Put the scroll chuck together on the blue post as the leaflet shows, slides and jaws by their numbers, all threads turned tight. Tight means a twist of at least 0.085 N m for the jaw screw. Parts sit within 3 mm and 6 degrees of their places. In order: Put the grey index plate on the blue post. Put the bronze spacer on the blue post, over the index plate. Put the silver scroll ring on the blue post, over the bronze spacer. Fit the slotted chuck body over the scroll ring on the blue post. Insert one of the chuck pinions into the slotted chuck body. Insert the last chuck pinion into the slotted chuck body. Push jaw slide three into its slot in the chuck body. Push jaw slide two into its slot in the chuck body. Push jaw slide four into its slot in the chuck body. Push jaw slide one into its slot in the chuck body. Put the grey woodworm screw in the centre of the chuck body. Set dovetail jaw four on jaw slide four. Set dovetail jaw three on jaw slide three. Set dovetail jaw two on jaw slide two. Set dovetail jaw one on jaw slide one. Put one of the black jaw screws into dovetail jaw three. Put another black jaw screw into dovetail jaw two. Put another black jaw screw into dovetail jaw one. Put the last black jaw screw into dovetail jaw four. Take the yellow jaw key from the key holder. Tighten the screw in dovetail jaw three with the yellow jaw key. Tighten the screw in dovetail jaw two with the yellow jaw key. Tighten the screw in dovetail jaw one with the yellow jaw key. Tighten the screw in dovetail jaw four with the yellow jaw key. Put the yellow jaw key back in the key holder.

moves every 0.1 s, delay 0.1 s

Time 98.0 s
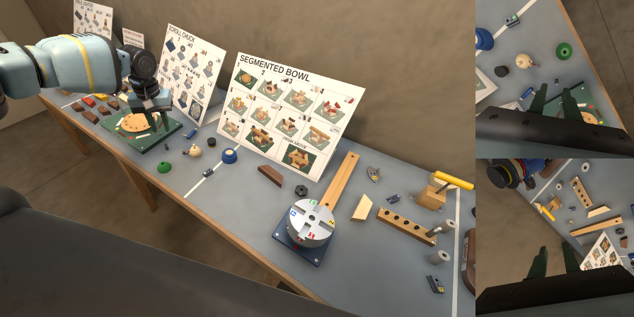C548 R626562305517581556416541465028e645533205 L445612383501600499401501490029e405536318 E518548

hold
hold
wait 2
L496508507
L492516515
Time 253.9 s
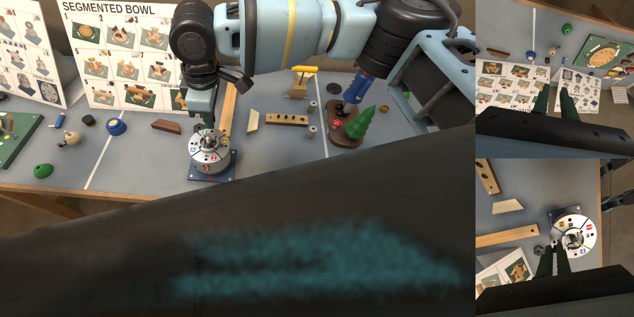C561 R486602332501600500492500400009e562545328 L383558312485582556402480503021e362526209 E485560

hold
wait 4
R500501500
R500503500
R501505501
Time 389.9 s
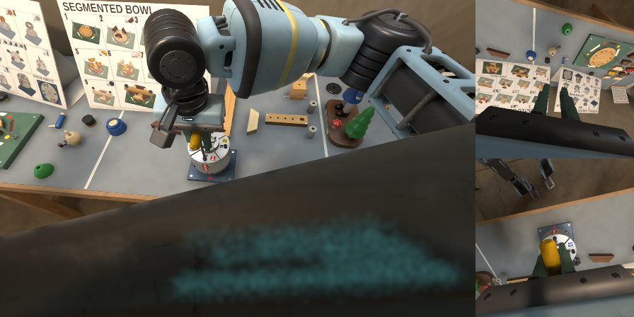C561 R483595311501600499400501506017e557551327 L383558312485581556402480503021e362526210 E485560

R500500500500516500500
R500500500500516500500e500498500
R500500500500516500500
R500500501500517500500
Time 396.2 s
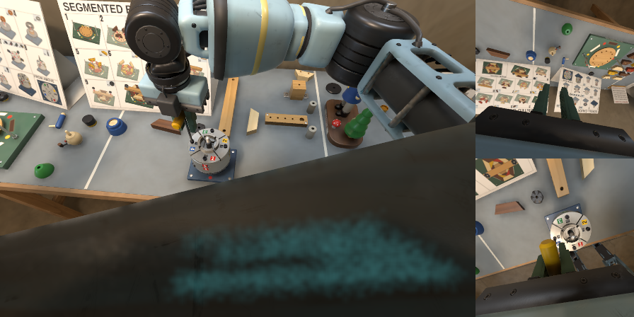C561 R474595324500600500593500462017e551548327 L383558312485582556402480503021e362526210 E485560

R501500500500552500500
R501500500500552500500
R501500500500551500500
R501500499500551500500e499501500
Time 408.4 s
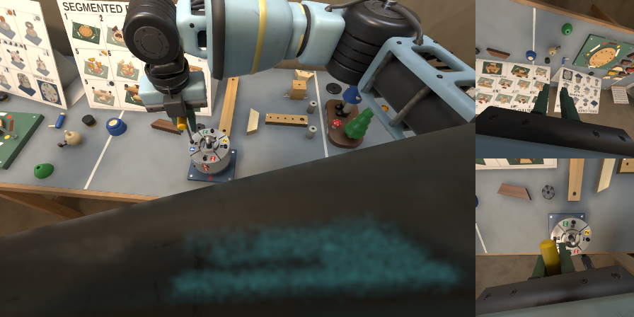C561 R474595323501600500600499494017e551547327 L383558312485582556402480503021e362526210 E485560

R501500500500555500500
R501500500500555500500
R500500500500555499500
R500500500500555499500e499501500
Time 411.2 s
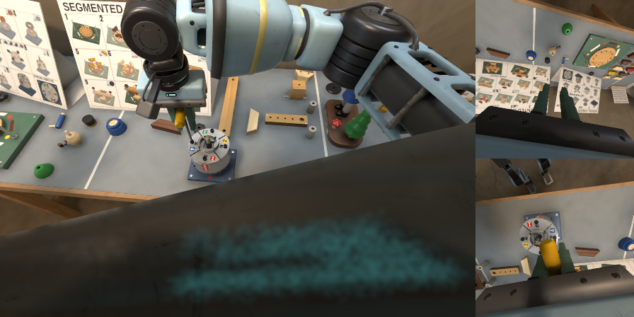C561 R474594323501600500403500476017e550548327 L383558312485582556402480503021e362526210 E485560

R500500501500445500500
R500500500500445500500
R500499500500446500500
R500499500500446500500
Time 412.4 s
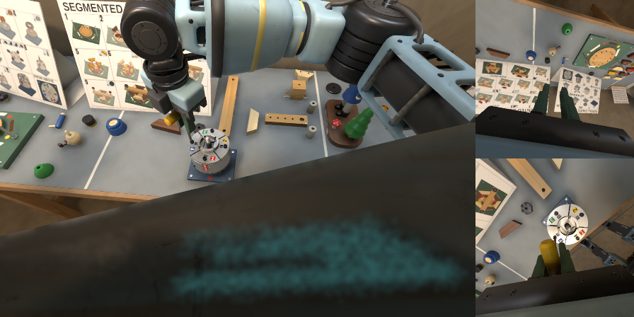C561 R474594323501600500591499458017e550545327 L383558312485581556402480503021e362526210 E485560

R500500500500445500500
R499499500500445500500e500496501
R499500500500445500500
R500500500500445500500
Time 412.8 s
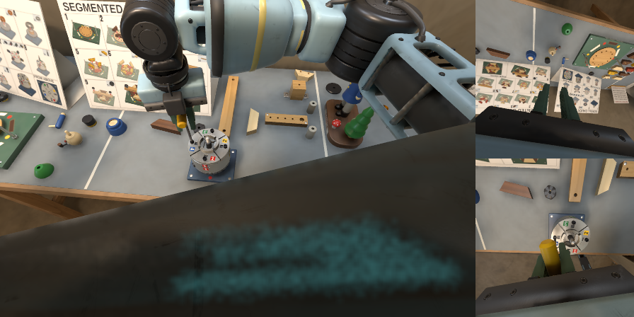C561 R474593323501600500593499538017e550544327 L383558312485582556402480503021e362526209 E485560

R500499500499445500500
R500500500499449500500e501498500
R500503500500468500500
R500504500
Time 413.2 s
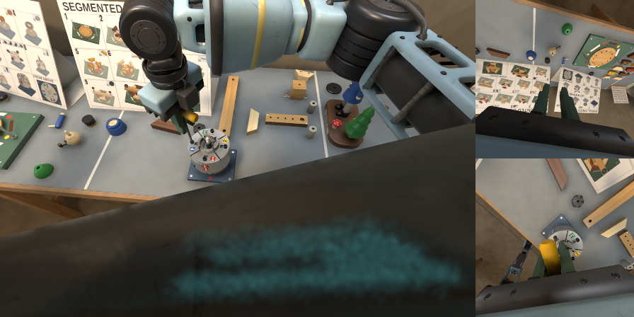C561 R474593323501600500541500591017e550544327 L383558312485582556402480503021e362526209 E485560

R501505500
R501503500
hold
hold
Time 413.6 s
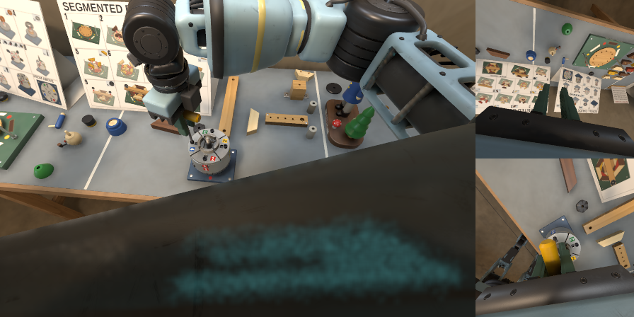C561 R474595323501600500538500593017e551545327 L383558312485582556402480503021e362526209 E485560

R500501500500522500500
R500501500500545500500
R500501500500554500500e501501500
R501501500500555500500
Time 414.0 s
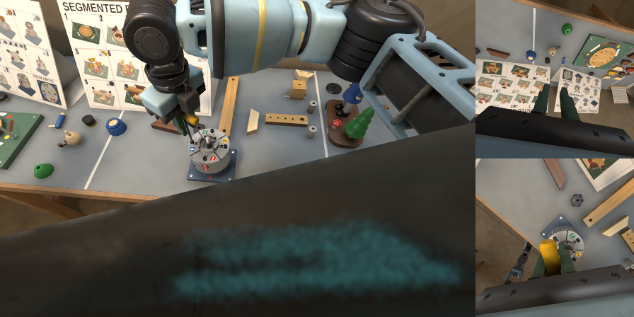C561 R474595323500600500573500569017e551545327 L383558312485582556402480503021e362526209 E485560

R501501500500555500500
R501501500500555500500
R500501500500555499500e499500499
R500501500499554499500
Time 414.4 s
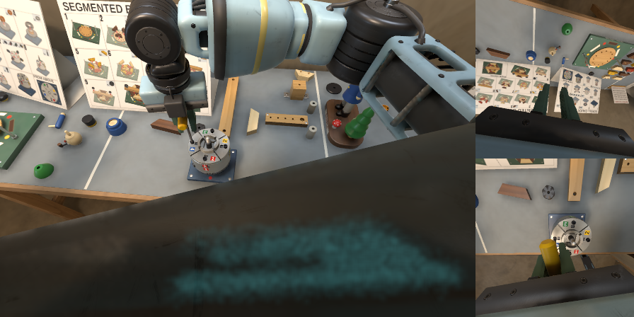C561 R474595323500600500600500493017e551546327 L383558312485582556402480503021e362526209 E485560

R501500499500554500500
R501500500500555500500
R501500500499555500500e500501500
R501500500499555500500
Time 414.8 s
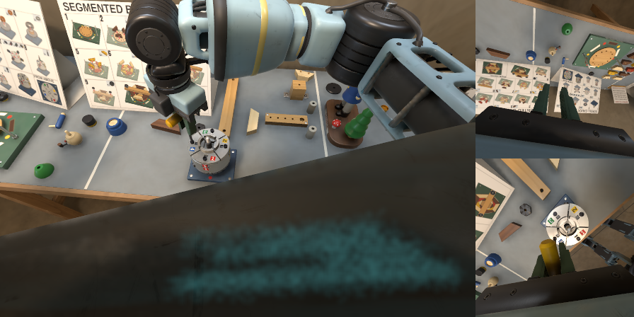C561 R475595324500600500563500423017e551547327 L383558312485582556402480503021e362526210 E485560

R500500500500555499500
R500500499500554499500
R500500499500554499500e499501500
R501500499500555500500
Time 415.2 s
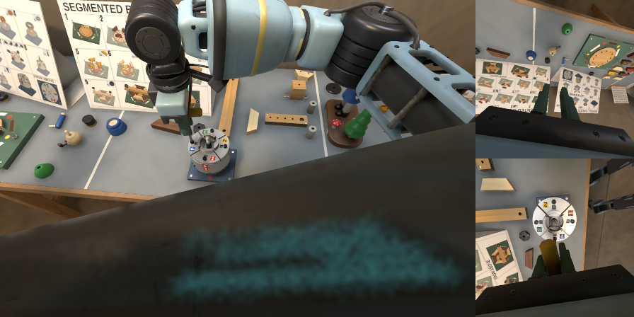C561 R475595323500600500487500401017e551548327 L383558312485582556402480503021e362526210 E485560

R501500499500555500500
R500500499500555500500
R500500500499555500500e499502500
R500500500499554500500
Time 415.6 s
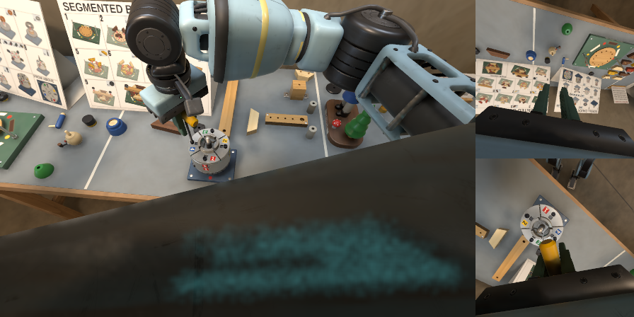C561 R475595323500600500418500442017e551550326 L383558312485582556402480503021e362526210 E485560

R500500500500554500500
R500500500500555499500
R500500500500555499500e499502499
R500500500500555500500
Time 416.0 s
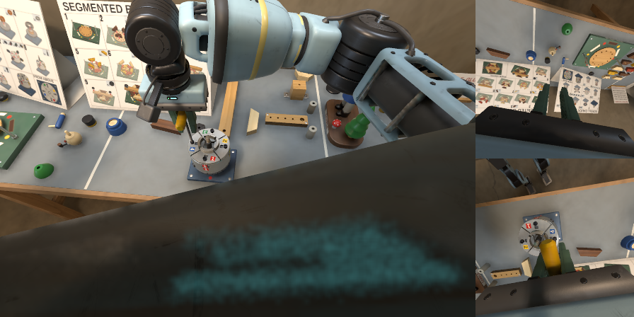C561 R474595323500600500402501520017e550551326 L383558312485582556402480503021e362526209 E485560

R500500500500555500500
R500500500500551500500
R500497500500532500500
R500494500500507500500
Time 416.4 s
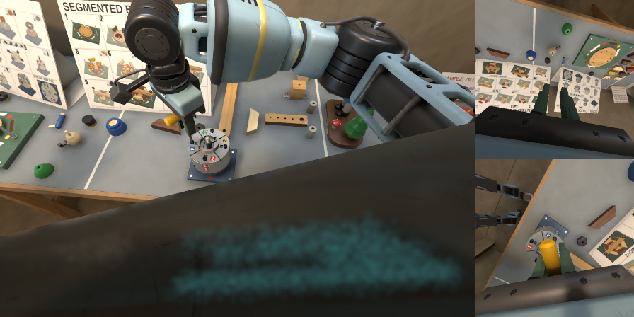C561 R474595323500600500443500582017e550553326 L383558312485582556402480503021e362526210 E485560

R500494500500479500500e499492501
R500498499500457500500e500492501
R500500500500447500500
R500500500500446500500
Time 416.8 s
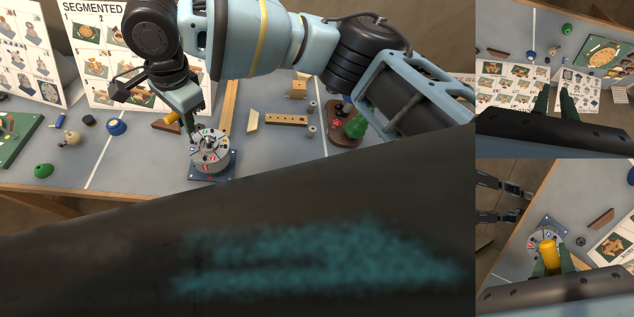C561 R474594323500600500416500554017e550551326 L383558312485581556402480503021e362526210 E485560

R500500500500446500500
R501500500500445500500
R501500500500445500500e501494501
R500500500500445500500
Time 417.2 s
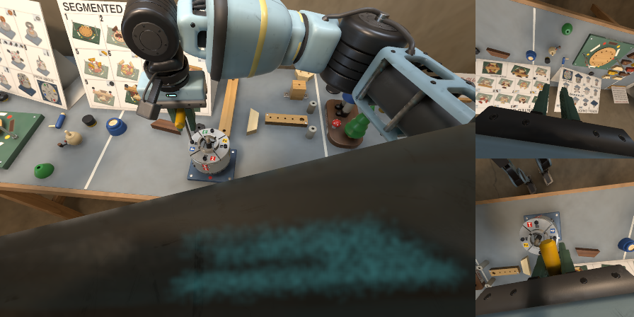C561 R475594323500600500403500475017e550550326 L383558312485582556402480503021e362526210 E485560

R500500500500445500500
R500500500500446500500
R500500501500446500500
R500500501500445500500e500494501
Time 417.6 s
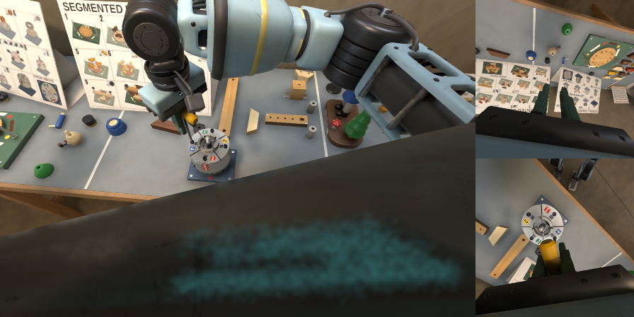C561 R475594323500600500452500412017e551549326 L383558312485582556402480503021e362526210 E485560

R500500500500445500500
R500499500500445500500
R499499500500445500500
R499500501500445500500
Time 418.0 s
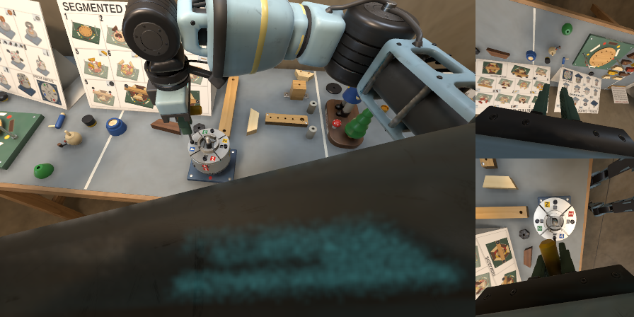C561 R475594323500600500532500405017e551547327 L383558312485582556402480503021e362526209 E485560

R500500500500445500500e500496500
R500500500500446500500
R500500500500446500500
R500501500500445500500
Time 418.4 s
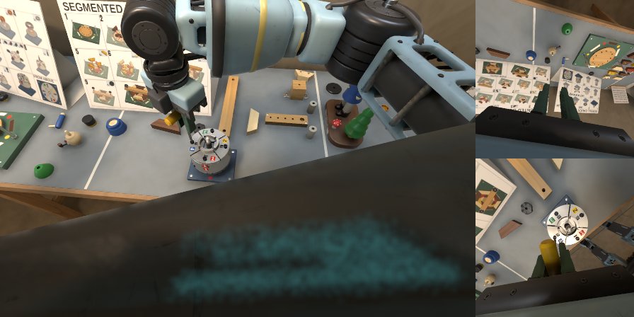C561 R474594323501600500591499458017e550546327 L383558312485581556402480503021e362526210 E485560

R499500500500445500500e501496500
R499499500500445500500
R499499500500445500500
R500500500500445501500
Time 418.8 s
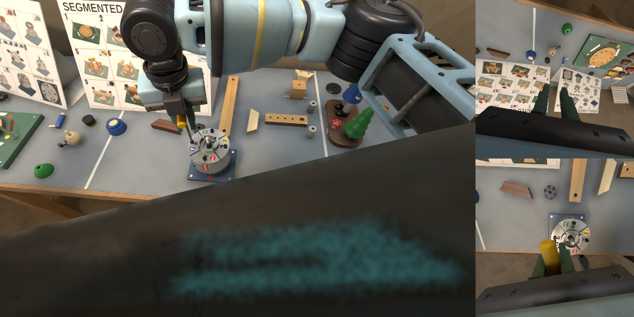C561 R474594323501600500592499538017e550545327 L383558312485581556402480503021e362526210 E485560

R501500500499446501500
R500500499500449500500e500496501
R500502500500468500500
R500504500500488500500
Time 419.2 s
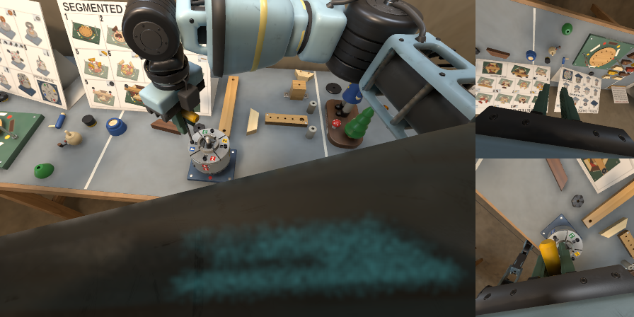C561 R474594323500600500541500591017e551544327 L383558312485582556402480503021e362526209 E485560

R501504500
R501504500
hold
hold
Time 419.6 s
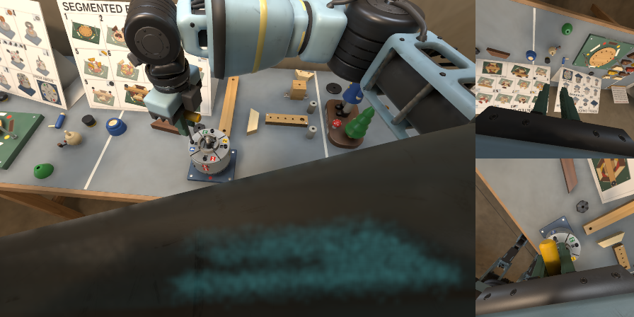C561 R474595323500600500537500593017e551545327 L383558312485581556402480503021e362526209 E485560

R500501500500523499500
R500501500500546499500
R500501500500554500500
R501501500500555500500e501501500
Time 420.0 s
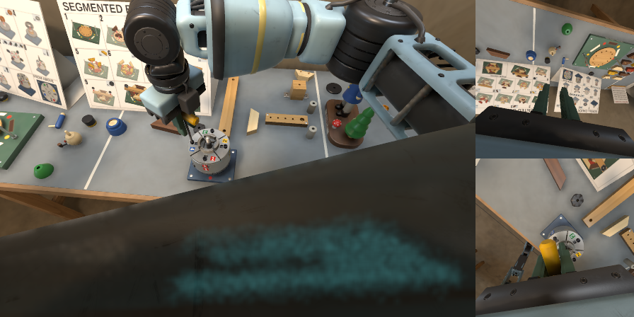C561 R474595323501600500572500569017e551546327 L383558312485582556402480503021e362526209 E485560

R501501500500555500500
R501501500500555500500
R500501500500555499500
R500501500499555499500e499501499
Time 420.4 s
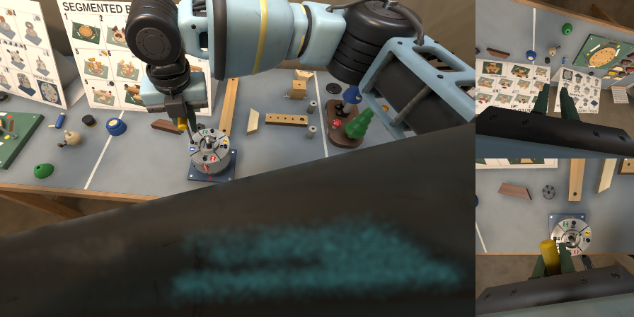C561 R475595323500600500600500494017e551547327 L383558312485582556402480503021e362526210 E485560

R501501499500555500500
R501501500500555500500
R501500500499555500500
R500500500499555499500e499502500
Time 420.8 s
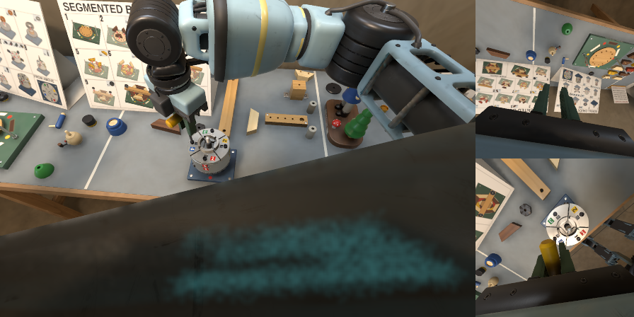C560 R475596324500600500563500423017e551549327 L383558312485582556402480503021e362526210 E485560

R500500499500555499500
R500500499500555499500
R501500499500554500500
R501500499500554500500e501502500
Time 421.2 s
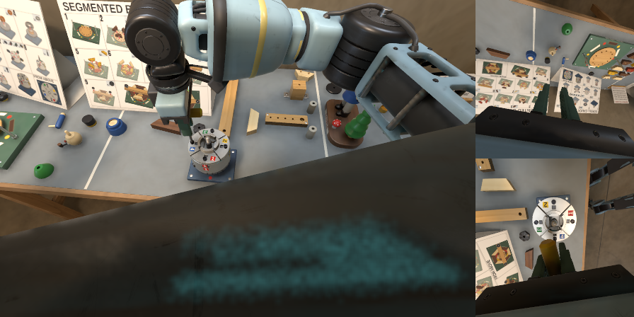C561 R475595323501600500486500401017e551550326 L383558312485582556402480503021e362526210 E485560

R500500500500555500500
R500500499500555500500
R500500499500555500500
R500500500499555500500e500502499
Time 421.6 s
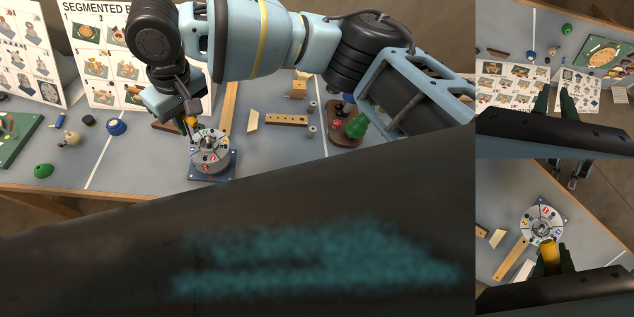C561 R475595323500600500418500442017e551552326 L383558312485582556402480503021e362526210 E485560

R500500500499555500500
R500500500500555500500
R500500499500555500500
R500500499500555500500e499504500
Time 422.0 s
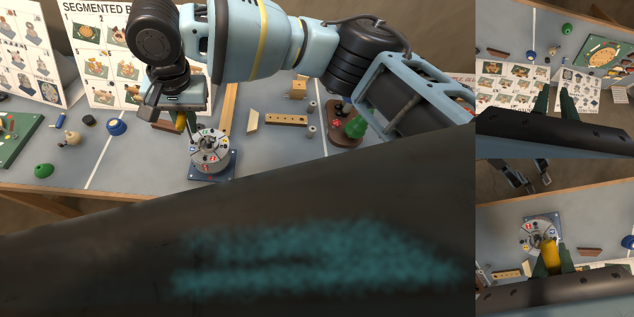C561 R474596323500600500402500520017e550553326 L383558312485582556402480503021e362526210 E485560

R500500500499555500500
R500500500499551500500
R500500500500488500500
hold
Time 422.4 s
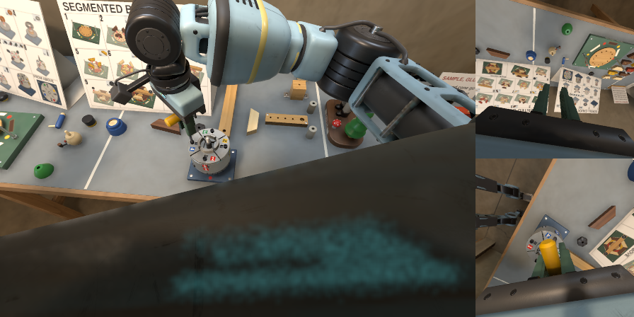C561 R474596323500600500429500570017e550555325 L383558312485582556402480503021e362526209 E485560

hold
hold
hold
R500500500500508500500
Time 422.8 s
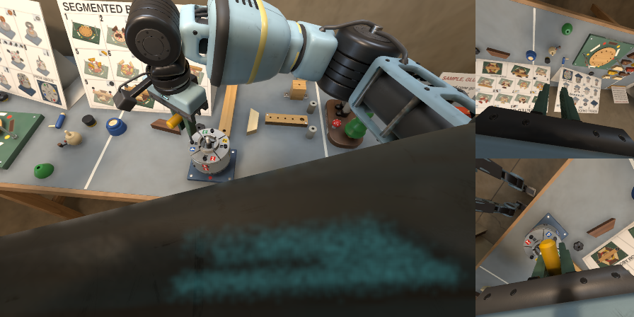C561 R474596323500600500418500557017e550554326 L383558312485582556402480503021e362526210 E485560

R500500500501514500500
R500500500501516500500
R500500500500517500500e500499500
R500500500500517500500
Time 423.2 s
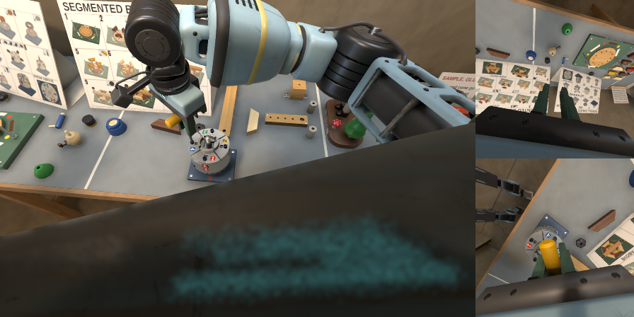C561 R474596323500600500431500572017e550555326 L383558312485582556402480503021e362526210 E485560

R500500500500516500500
R500500500500516500500
R500500500500498500500
hold
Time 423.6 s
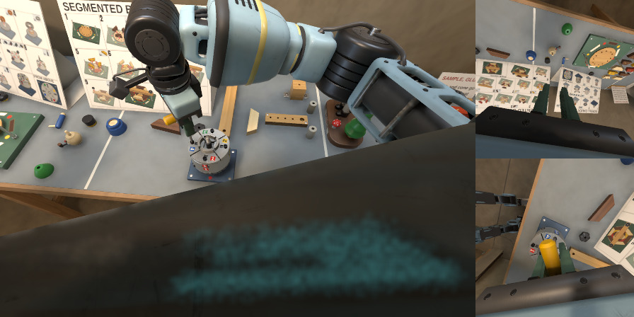C561 R474596323500600500444500583017e550555325 L383558312485582556402480503021e362526210 E485560

hold
hold
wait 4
R500495500500496500500
R500488500500493500500
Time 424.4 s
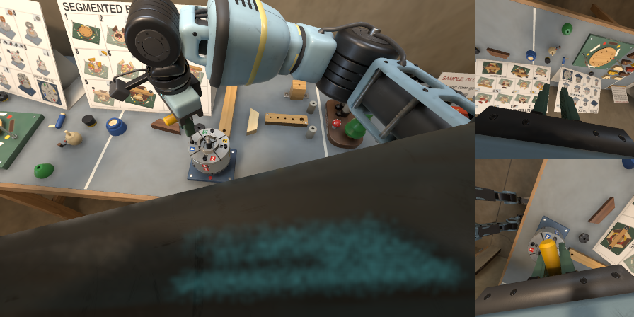C561 R474595323500600500441500580017e550555326 L383558312485582556402480503021e362526210 E485560

R500476500500495500500e500476503
R503468502500495500500e505461505
R517472514500486500500e519464505
R531485527499474500500e532483504
